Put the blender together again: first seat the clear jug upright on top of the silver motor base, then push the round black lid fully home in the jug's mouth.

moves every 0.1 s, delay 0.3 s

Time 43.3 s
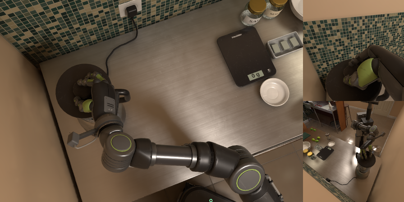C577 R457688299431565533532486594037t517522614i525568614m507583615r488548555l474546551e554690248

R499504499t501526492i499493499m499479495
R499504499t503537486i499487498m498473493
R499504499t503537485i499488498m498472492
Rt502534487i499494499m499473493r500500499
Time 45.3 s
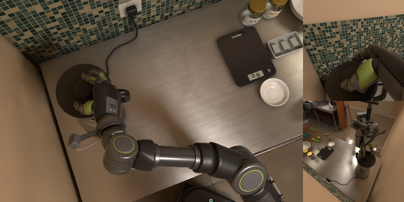C577 R461683295431565533532486594066t517510614i525587613m507598615r488547560l474544556e558687249

R535491474m500496500r500500503
R531492476m500496500
R525493481
R517495487
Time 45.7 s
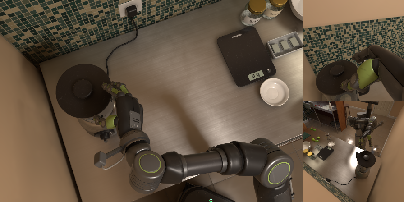C577 R475679286431564533532486594065t516510613i525589613m507592615r488546562l474544558e571684253

R510497492
R504499496
hold
R500499498
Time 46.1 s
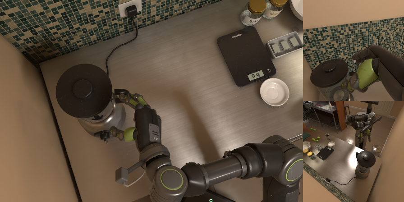C577 R483677281431564533532486594064t516510613i525589613m507590615r488546564l474544558e577683254

hold
hold
hold
hold
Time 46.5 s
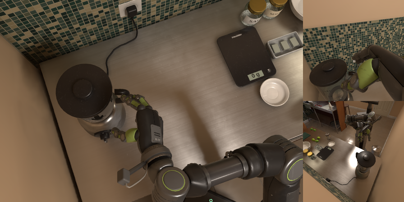C577 R483677280431565533532487594064t516510613i525589613m507590615r488546564l474544558e577683254

hold
hold
hold
hold
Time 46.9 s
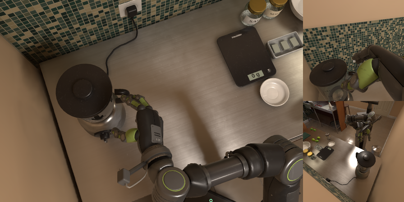C577 R483677280431565533532487594064t516510613i525589613m507590615r488546564l474544558e577683254

done
